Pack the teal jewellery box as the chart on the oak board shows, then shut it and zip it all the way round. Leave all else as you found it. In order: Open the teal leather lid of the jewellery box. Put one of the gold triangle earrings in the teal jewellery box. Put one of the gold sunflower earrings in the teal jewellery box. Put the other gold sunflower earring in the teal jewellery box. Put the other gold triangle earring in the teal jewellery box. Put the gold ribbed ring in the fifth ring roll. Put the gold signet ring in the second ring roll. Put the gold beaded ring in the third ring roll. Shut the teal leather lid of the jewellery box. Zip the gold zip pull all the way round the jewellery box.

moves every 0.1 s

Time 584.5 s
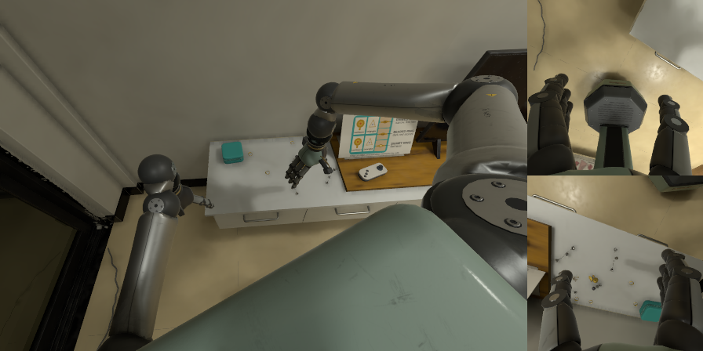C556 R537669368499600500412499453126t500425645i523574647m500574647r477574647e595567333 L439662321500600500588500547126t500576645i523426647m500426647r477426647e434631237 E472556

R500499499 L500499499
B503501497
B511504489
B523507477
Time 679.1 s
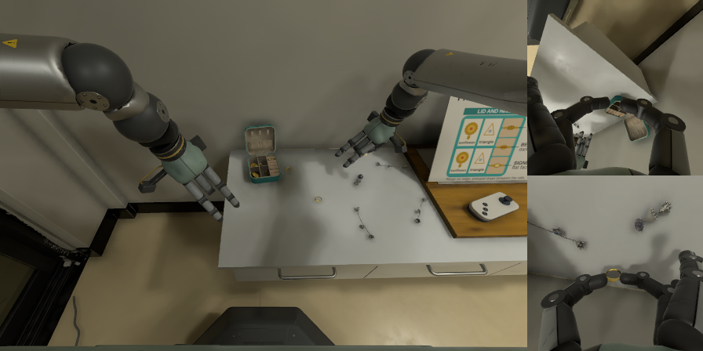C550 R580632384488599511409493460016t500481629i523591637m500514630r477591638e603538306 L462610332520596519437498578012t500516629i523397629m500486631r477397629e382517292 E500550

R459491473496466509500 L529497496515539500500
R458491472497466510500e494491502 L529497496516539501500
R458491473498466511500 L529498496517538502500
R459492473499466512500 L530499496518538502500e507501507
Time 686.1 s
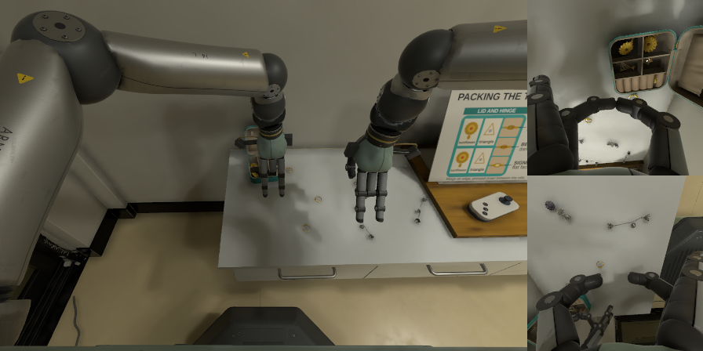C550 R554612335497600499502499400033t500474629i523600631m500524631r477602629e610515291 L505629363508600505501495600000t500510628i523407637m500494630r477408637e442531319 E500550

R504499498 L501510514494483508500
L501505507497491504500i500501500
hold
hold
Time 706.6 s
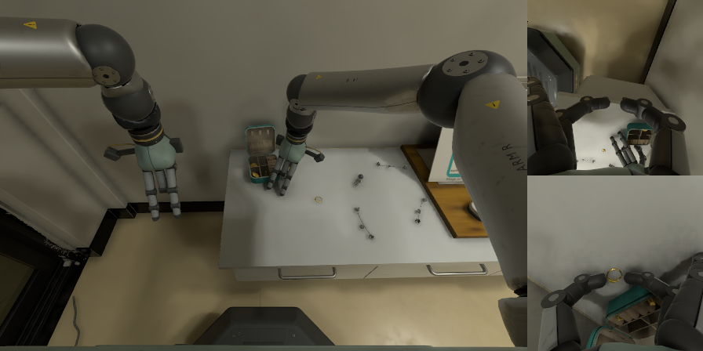C550 R518644375494600503453500412022t500479629i523603629m500519630r477601630e565541320 L441612336500600500485500599013t500516629i523399630m500486631r477398629e384517294 E500550

hold
Rt500503500m500496500
Rm500496501
Rt500503501m500496501
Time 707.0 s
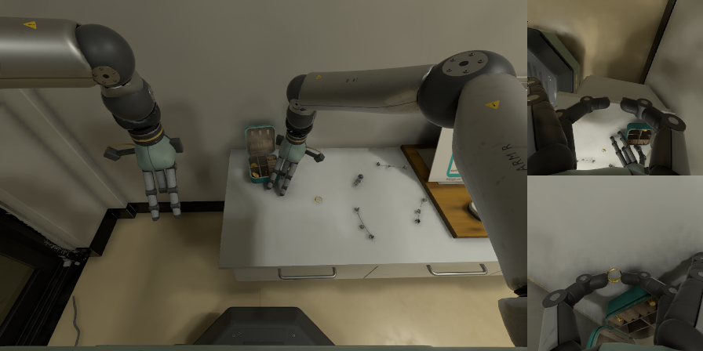C550 R518644375494600503453500412016t500482628i523603629m500515630r477601630e565541320 L441612336500600500485500599013t500516629i523399630m500486631r477398629e384517294 E500550

Rt500499500m500499500
Rt500500499i500497503m500498499r500499500
Ri500494505r500498502
Rt500502500i500494505m500497499r500497502
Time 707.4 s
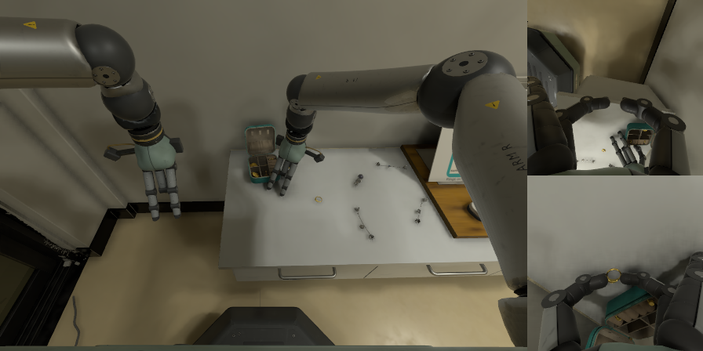C550 R518645375494600502453499412015t500481628i523601631m500514630r477599632e565541320 L441612336500600500485500599013t500516629i523399630m500486631r477398629e384517294 E500550

Rr500498502
R501500500501500500500i500494505r500498502
Ri500494505r500496503
Rr500498502
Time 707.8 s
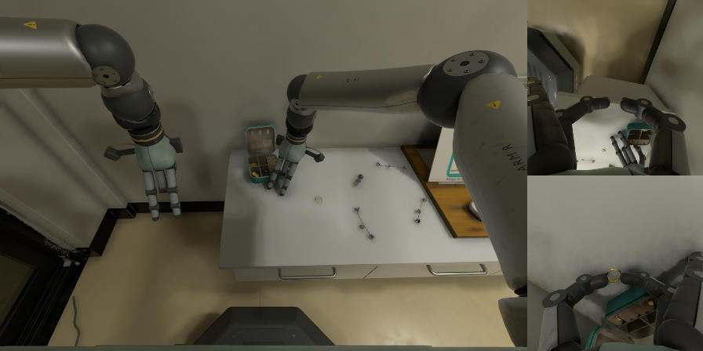C550 R518644375494600502453499412015t500482629i523600632m500514630r477597634e566541320 L441612336500600500485500599013t500516629i523399630m500486631r477398629e384517294 E500550

hold
L503499499500502500500
R501497500 L521497497504512495500
R502492500 L543494493510525489500e496501497
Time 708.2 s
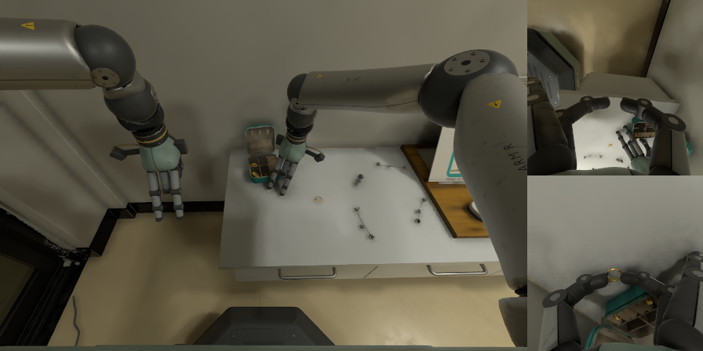C550 R518644375494600502453499412015t500482629i523598633m500514631r477596635e566541320 L447611335506600504498496600013t500516629i523399630m500486631r477398629e384517294 E500550

R502484500 L553493491514531488500e495501497
R501478498500499501500 L556493491516532488500e499504501
R498476488497488506500 L556495492518531489500e502507505
R495477478494476513500 L556497493519531490500e505508509
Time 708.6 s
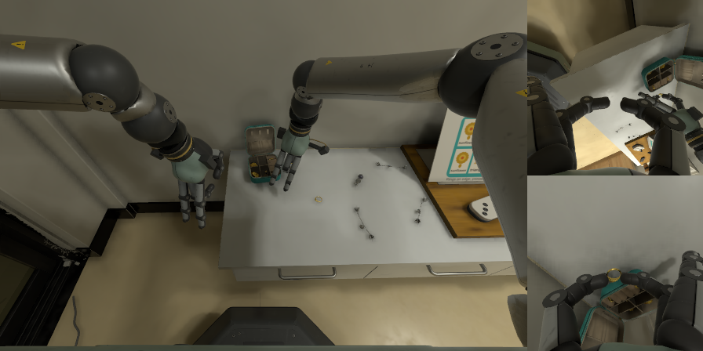C550 R518636373490600501459496409015t500482629i523595636m500514631r477595635e570535319 L468609332525595519535473590013t500516629i523399630m500486631r477398629e384518294 E500550

R492480471493470518500 L557499493521531492500e510510514
R490484469494469520500 L556500494523529493500e513512517
R489486468496469521500 L548504497521524494500e513515517
R488487467498470522500 L537508500517518495500e511517516
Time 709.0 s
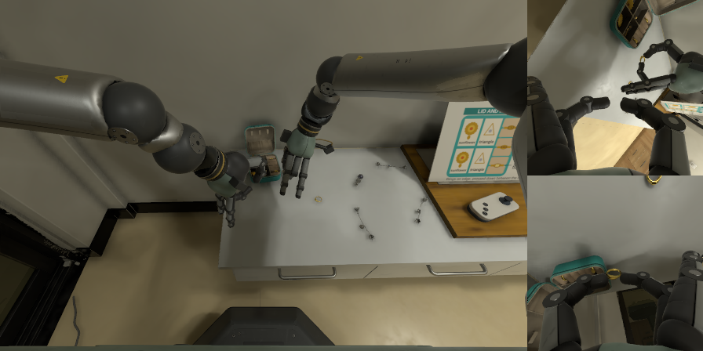C550 R512628358464591481513484402014t500482629i523595636m500514630r477595636e581533315 L493610330547582532564443552013t500516629i523399631m500486631r477398629e389522301 E500550

R488488466499471524500 L525514504511510497500
R489489466500473526500 L516517507
R489490466502474527500 L508512505
R489490467504476527500 L503504501
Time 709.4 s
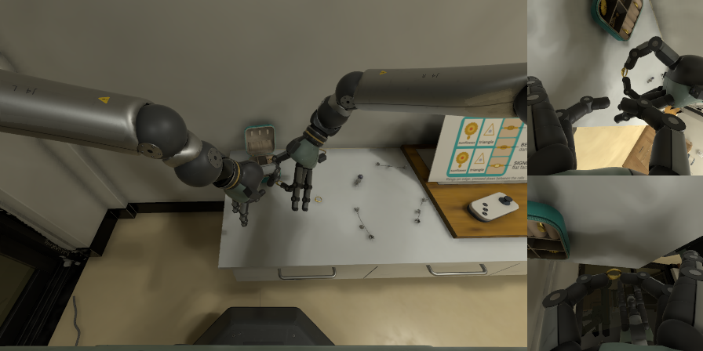C550 R507623343444574463555500416014t500482629i523595636m500514630r477595636e592537312 L500615332550579535565439545013t500516629i523399631m500486631r477398629e394528306 E500550

R490491471504480524500
R492494477504486519500 L500500499500501500500
R495497487502492512500
hold
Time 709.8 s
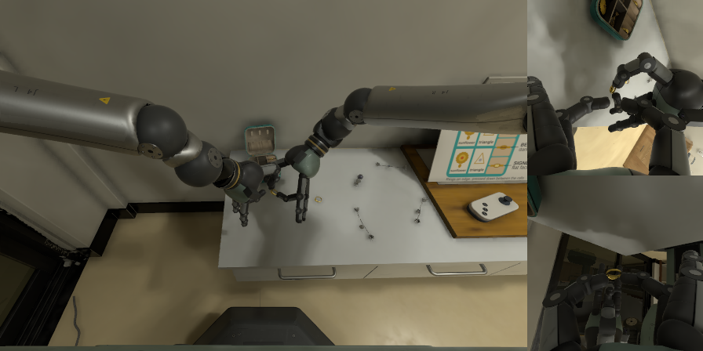C550 R503621335435562455567518428014t500482629i523595636m500514630r477595636e598542310 L500615332551579535566439544013t500516629i523399631m500486631r477398629e394528306 E500550

hold
hold
hold
R500499499 L500503499505498495500
L500506498509497491500
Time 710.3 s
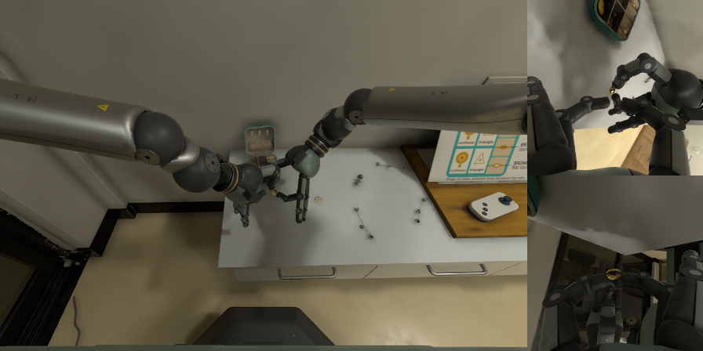C550 R503621335435561455567518428014t500482629i523595636m500514630r477595636e598542310 L500616332552577537563436543013t500516629i523399631m500486631r477398629e392530306 E500550

L500508498511497490500
L501508498511497490500
L501509497511497489500
L500507498510497490500
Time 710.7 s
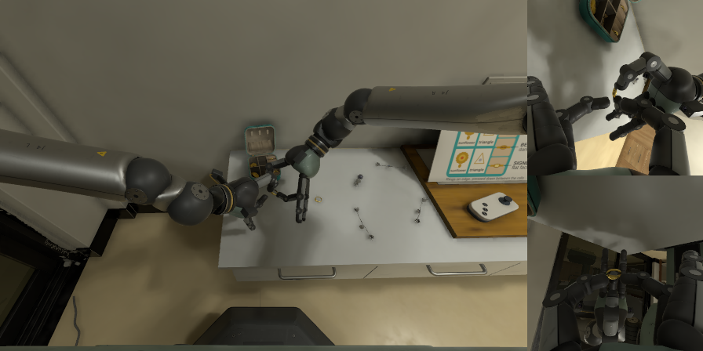C550 R504621335435561455567518428014t500482629i523595636m500514630r477595636e598542310 L500620332561559552549419534013t500516629i523399631m500486631r477398629e384546303 E500550

L500506501507498494500i500498498
L503505503
L506505504501500499500
L507504504
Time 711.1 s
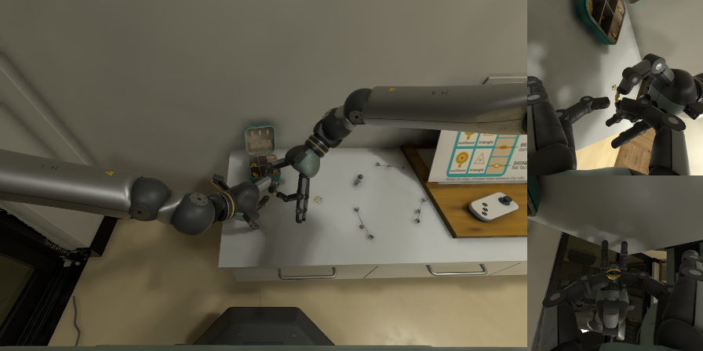C550 R504621335435561455567518428014t500482629i523595636m500514630r477595636e598542310 L502622333563554556546416531013t500516629i523399631m500486631r477398629e382555302 E500550

L504502503
hold
hold
Lt500498500i500498498m500502500
Lt500495500m500505500
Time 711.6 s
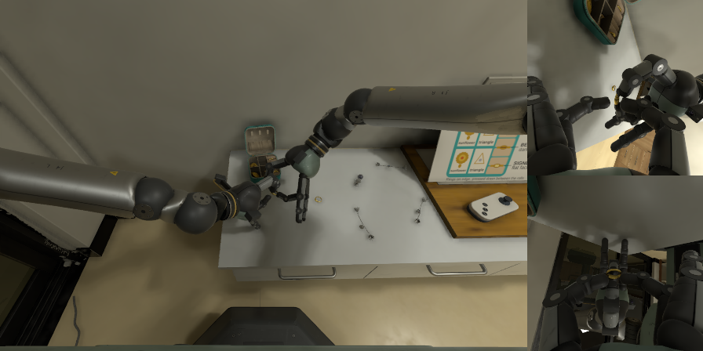C550 R504621335435561455567518428014t500482629i523595636m500514630r477595636e598542310 L503623334563554556545416530013t500516629i523399631m500486631r477398629e383556302 E500550

hold
Lt500495500m500505500
Lt500496500m500505500
Lt500496500m500505500
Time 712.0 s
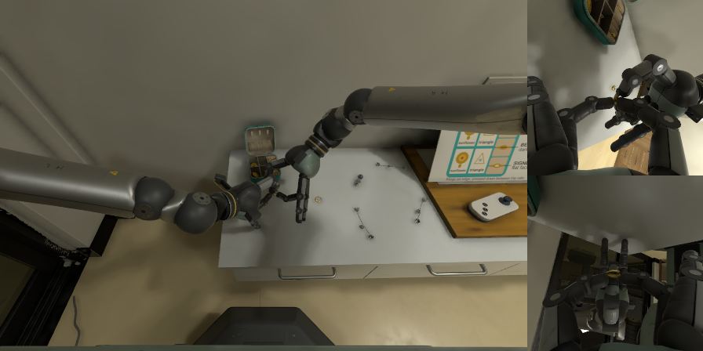C550 R504621335435561455567518428014t500482629i523595636m500514630r477595636e598542310 L503623334563554556545416530001t500511629i523400631m500492631r477398629e383556302 E500550

Lt500501499i500498498m500501499
Lt500500498i500500499m500503497r500503503
Li500502501r500504504
Lt500497498i500502502m500504498r500505504
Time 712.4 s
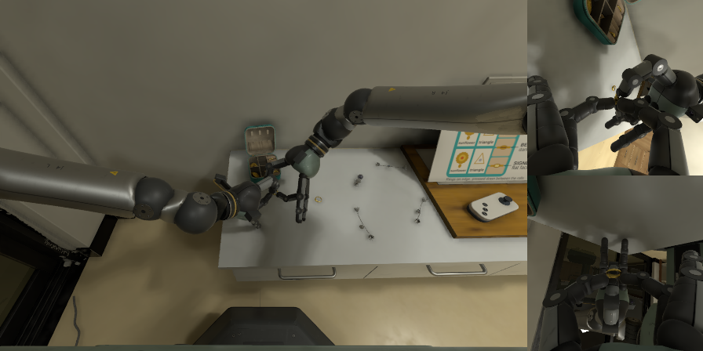C550 R503621335435561455567518428014t500482629i523595636m500514630r477595636e598542310 L503623334563554556545416530001t500512629i523404635m500493630r477400631e383556302 E500550

Lt500497499m500503499r500506505
Li500499499
Rt500501500m500499500r500501500 Lr500505504
Rt500499500m500501500 Lr500503502
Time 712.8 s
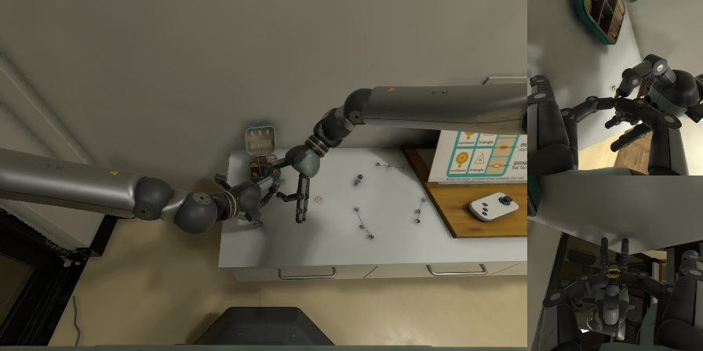C550 R504621335435561455567518428014t500482629i523595636m500514631r477595636e598542310 L503623334563554556545416530001t500511629i523406636m500492631r477406636e383556302 E500550

hold
Rt500498500m500502500r500500501
Rt500496500i500503498m500505500r500502498 Li500498498r500502501
Ri500505496m500505500r500505496
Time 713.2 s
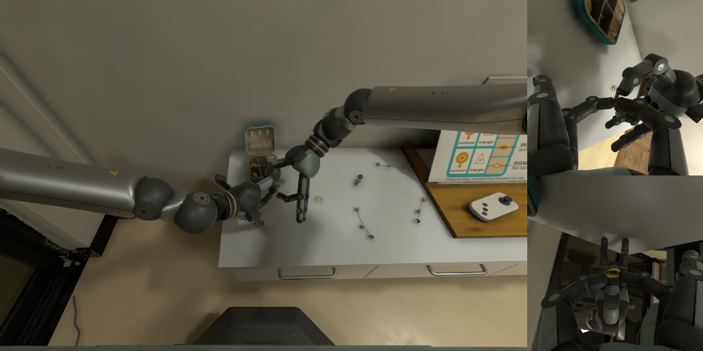C550 R504621335435561455567518428019t500480629i523596635m500517630r477596635e598542310 L503623334563554556545416530001t500511629i523407637m500492631r477408638e383556302 E500550

Rt500498500i500506495
Ri500505496r500504497
Rm500501500r500504497
Ri500502498r500504496
hold
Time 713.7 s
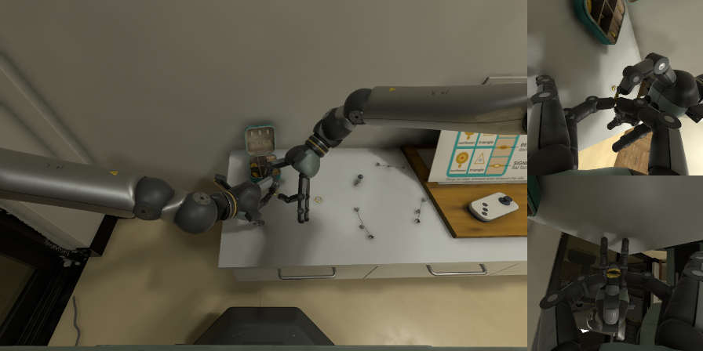C550 R504621335435561455567518428024t500478629i523601630m500519631r477599632e598542310 L503623334563554556545416530001t500511629i523409639m500492631r477409638e383556302 E500550

Ri500502498r500504496
Ri500503497
Rr500504496
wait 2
R509491506t500497500m500504500
R519483511500501499500t500499500m500502500e503483495 L501500501498499500500
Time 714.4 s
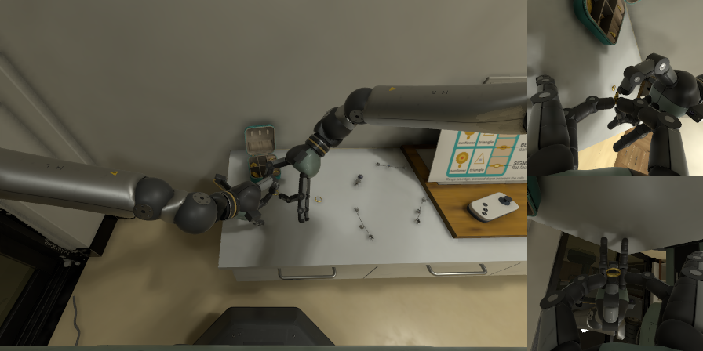C550 R505620336435561455567518428025t500478629i523600631m500520631r477599632e599541309 L503623334563554556545416531001t500511629i523409639m500492631r477409638e383556302 E500550

R527483508500505490500t500495500m500505500e506475492 L502500510491495501500i500495496r500499500e510491510
R531488502500509481500t500493500m500507500e508472489 L502500520482491502500r500499499e519479515
R535490499501513477500t500490501m500510500e507469487 L501500527477488503500i500494496
R540492496502516473500t500488505m500511505 L501502531474484505500
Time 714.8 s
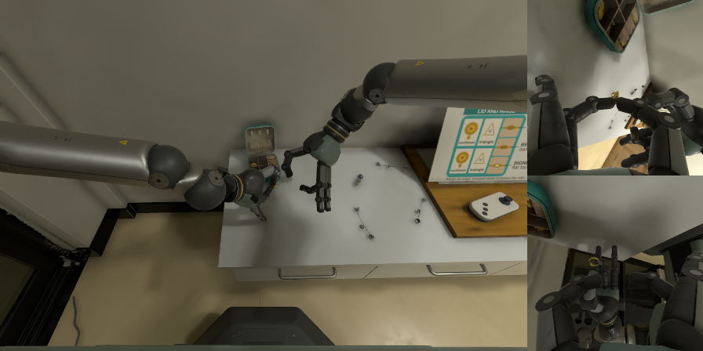C550 R519614338445575464559504419038t500472629i523600631m500527631r477599633e602529304 L503624341556568548543427553001t500511629i523408638m500492631r477409638e390548308 E500550

R544493494503519471500t500487509m500511509 L502502534472481507500
R546494493505521471500t500487512m500508511 L502503534473479508500
R545495493507522472500t500488512m500508510e510484484 L502504534474478509500
R546496492508523473500t500488508m500510507e509489486 L502505534476476511500
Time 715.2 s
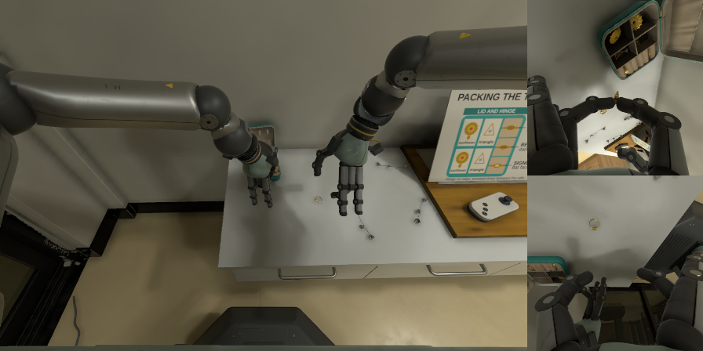C550 R536612337469593480534491406062t500459639i523600631m500539640r477599633e608518296 L503626355537587533530455584001t500511629i523404635m500492631r477408637e410540317 E500550

R542497493509521476500t500488504m500513504 L503506532478477512500
R533497494508517482500t500488501m500514502 L503506529481478512500e568492509
R524498495507513487500t500489500m500513501 L502508526484479511500e572490503
R514499496504507492500t500489500m500512501 L502508524487481511500e574496497
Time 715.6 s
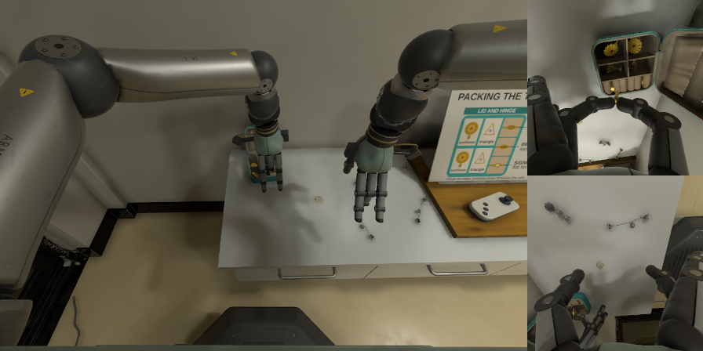C550 R554612334497600499501499400095t500442645i523600631m500555646r477599633e610514291 L504630369511599509500491600001t500511629i523403634m500492631r477408637e439536321 E500550

R504499498502502496500t500491500m500510500 L501509519489484510500e573508493
R500499499t500493500m500506500 L501505511494490506500
L500501504499496502500
hold
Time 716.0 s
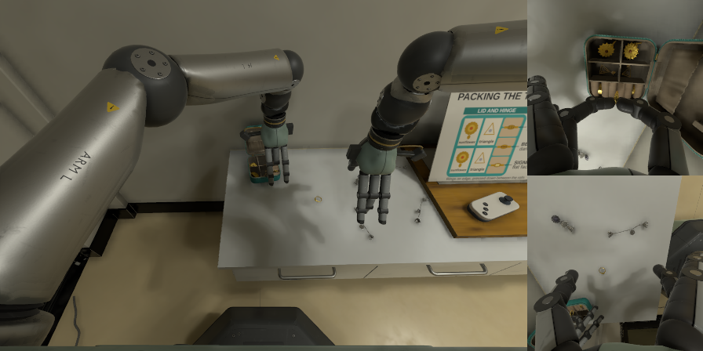C550 R555612334500600500499500400113t500434645i523600631m500564647r477599633e610513290 L504632374501600499485501599001t500511629i523403634m500492631r477408637e459538318 E500550

hold
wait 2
Rt500501500
hold
L498499499
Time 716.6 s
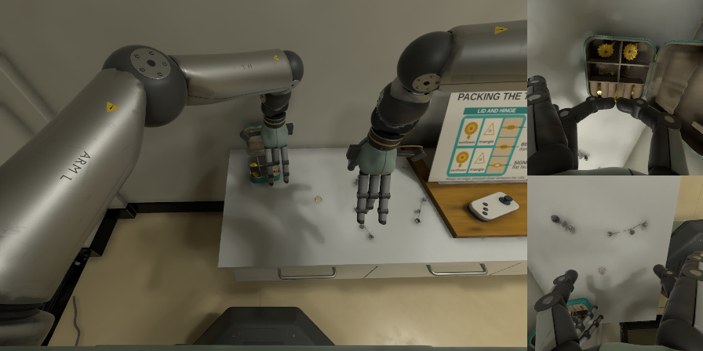C550 R555612334500600500499500400114t500433645i523600631m500565647r477599633e610514291 L504632375500600500485500599001t500511629i523403634m500492631r477408637e459539318 E500550

hold
hold
L500499499
L501501499
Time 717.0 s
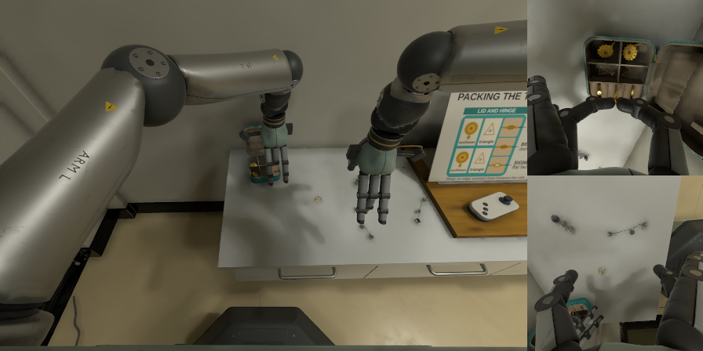C550 R555612334500600500499500400114t500433645i523600631m500565647r477599633e610514291 L504632375500600500485500599001t500511629i523403634m500492631r477408637e458538318 E500550

L502505499500499500500
L502508498
L501507499
L500505500
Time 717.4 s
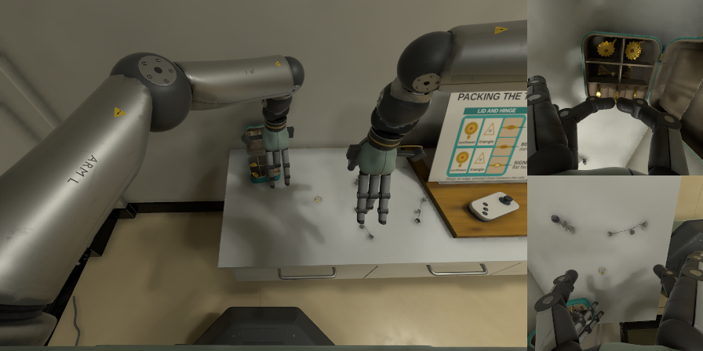C550 R555612334500600500499500400114t500433645i523600631m500565647r477599633e610514290 L505635375500600500484500599001t500511629i523403634m500492631r477408637e460541318 E500550

hold
L499502500
L499504500
L499506499
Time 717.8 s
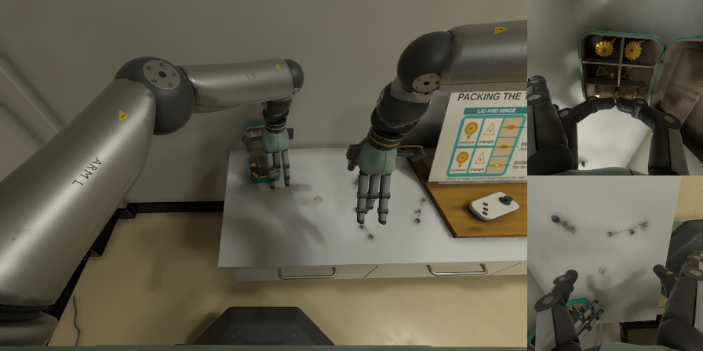C550 R555612334500600500499500400114t500433645i523600631m500565647r477599633e610514291 L505637375500600500484500599001t500511629i523403634m500492631r477408637e460542318 E500550

L499506499
L499505499t500499499m500502499r500499500
L500503499t500499500m500501500r500499500
L500499499t500501500m500499500r500501500
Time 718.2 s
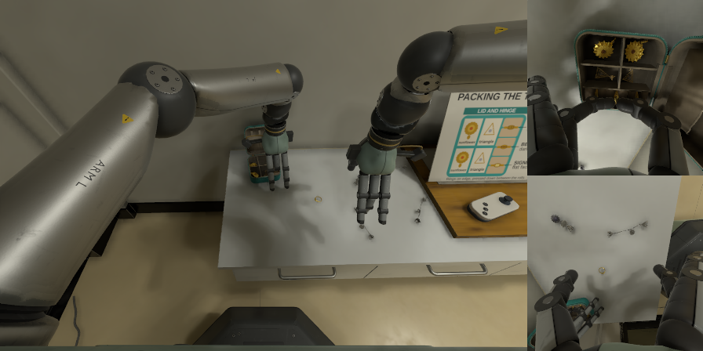C550 R555612334500600500499500400114t500433645i523600631m500565647r477599633e610514291 L505639375500600500484500599001t500511629i523403634m500492631r477407637e461543318 E500550

L499495499r500501500
L499493499t500498499i500495495m500502499r500491493
Li500497497m500503499r500493495
L499499499i500500499r500497498
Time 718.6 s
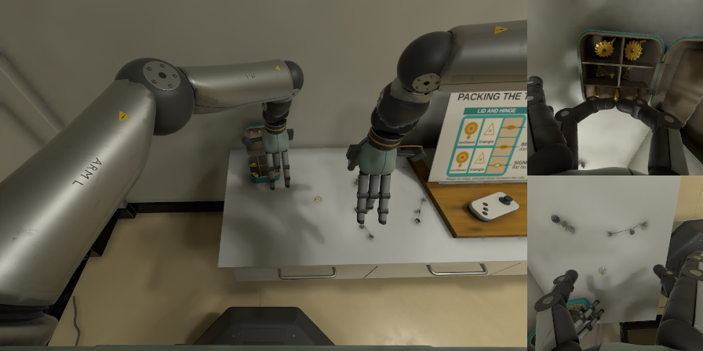C550 R555612334500600500499500400114t500433645i523600631m500565647r477599633e610514291 L505638375500600500484500599000t500510629i523401632m500493630r477402633e460542318 E500550

L499504499i500504503m500502499r500503502
L500505499m500502499r500503503
L500503499r500503503
Li500503502
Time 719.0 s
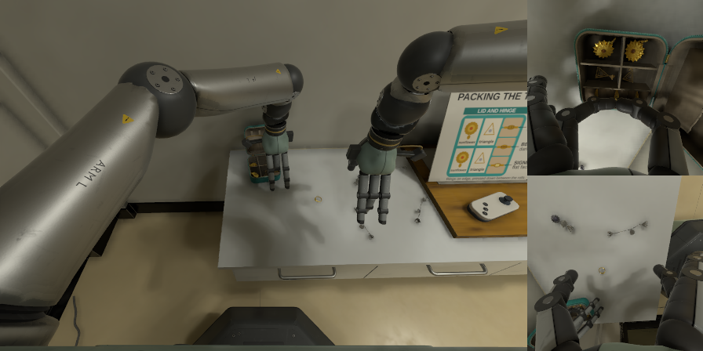C550 R555612334500600500499500400114t500433645i523600631m500565647r477599633e610514291 L505640375500600500484500599000t500510628i523405635m500494630r477405636e461543318 E500550

Li500502502r500501501
Lr500499499
Li500501501
L499495499r500498498
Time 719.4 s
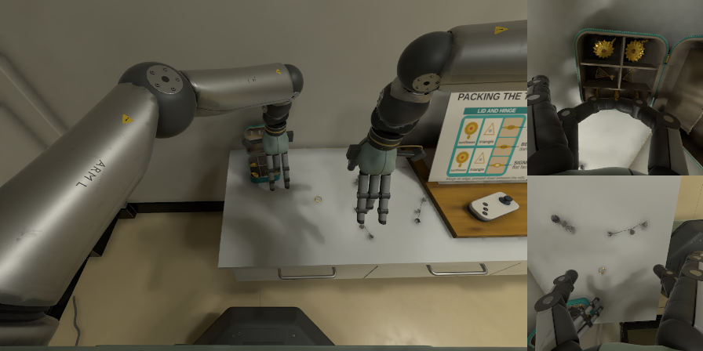C550 R555612334500600500499500400114t500433645i523600631m500565647r477599633e610514291 L505640375500600500484500599000t500510628i523406636m500494630r477405636e461543318 E500550

R499499500500501500500 L499490499r500501500
R486497511501509500500 L499484497r500502501
R469495527503520501500 L499480494
R459493536504526501500 L485478486t500506506i500499499m500494506r500499500
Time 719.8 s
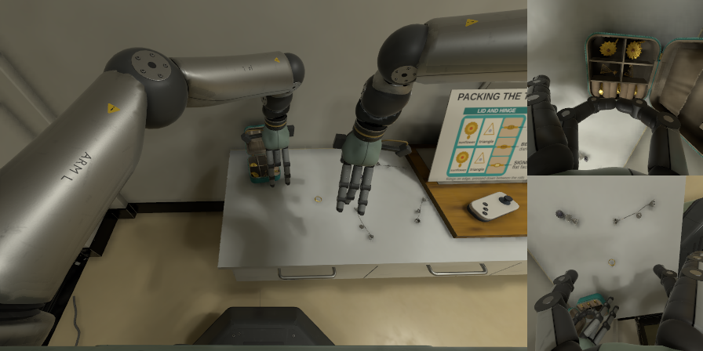C550 R547610342500600503479502402114t500433645i523600631m500565647r477599633e604513295 L504632373500600500484500599000t500510629i523407637m500494630r477406636e459539318 E500550

R458493536504527501500 L467476476t500529519i500495496m500467519r500495497
R457493537505527502500 L453475470500500500500t500557518i500491493m500443518r500492494
R457494538505527503500e459503522 L448478469t500556511i500491493m500443510r500493494e436472493
R457495538505527503500 L446482468t500542501e441471487
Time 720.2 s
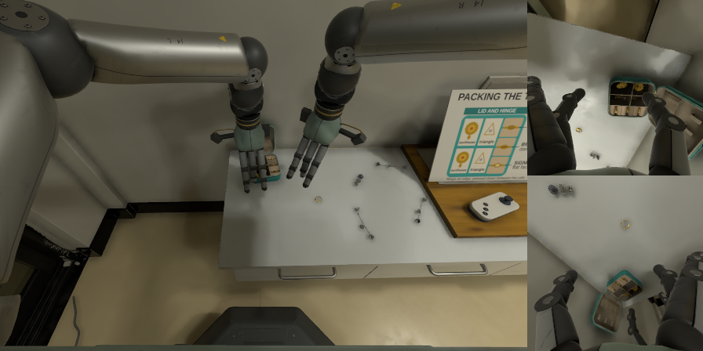C550 R529608359499600509442506419114t500433645i523600631m500565647r477599633e587514306 L485623361500600501484499599102t500559649i523398630m500440650r477399630e432527318 E500550

R458495538505527503500 L446484467i500498498m500480497r500498498e442477483
R457495538505528504500 L445485468t500512497m500491498
R457495539505528505500 L444485468500500501500
R457497539505528505500 L444486468r500498498
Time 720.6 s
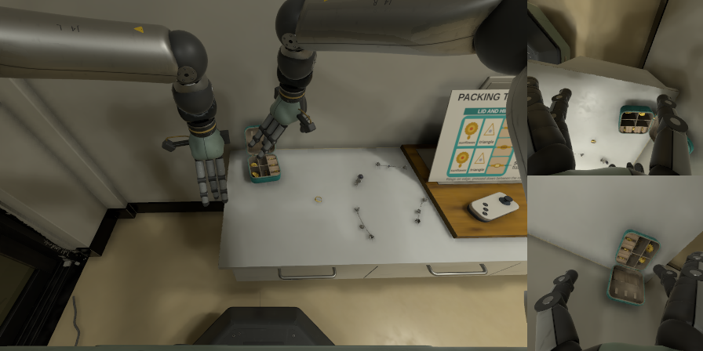C550 R510606376498599515413506450114t500433645i523600631m500565647r477599633e567518314 L461617347500600501484499599126t500575646i523398629m500427647r477400631e406520309 E500550

R458498538505527506500 L446486468
R463501534505524505500 L451487472e457495469
R472505528504520504500 L460490477e470489471
R484505518503512503500 L475493485e485489481
